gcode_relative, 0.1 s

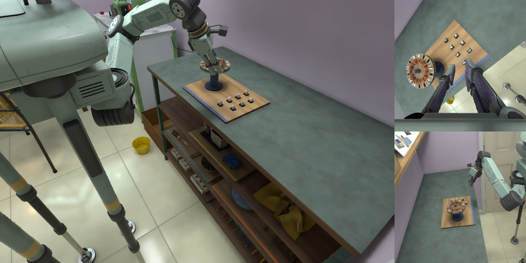R 604 -56 207, 48 -7 -88, -66 -68 -30, 22. Base. Camera 103 -601 545, 45 59 -67, 80 -60 0

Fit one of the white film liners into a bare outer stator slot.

G91 G1 X1.4 Y-0.7 Z-3.0 A0.4 B0.3 C-0.2 S21.6
